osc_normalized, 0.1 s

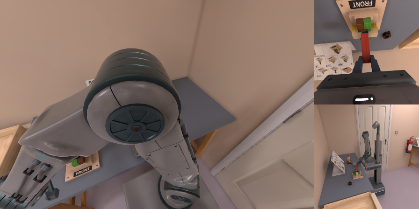R 331 383 178, 78 4 -63, -4 100 1, 23. Base. Camera -2 119 635, 65 -27 -71, -39 -92 0

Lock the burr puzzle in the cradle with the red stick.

[0.005, -0.003, -0.013, 0.000, 0.000, 0.000, 0.99, 0.000, 0.000, 0.000]
